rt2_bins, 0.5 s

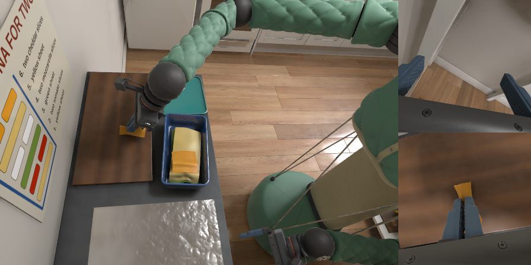R 898 -113 946, 45 -1 -89, -2 -100 0, 4. L 560 241 735, 90 0 -44, 17 -93 33, 110. Camera 847 303 1559, -19 -52 -83, -98 13 15

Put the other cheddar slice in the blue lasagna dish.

0 77 128 178 128 128 121 243 128 128 128 128 128 128 0
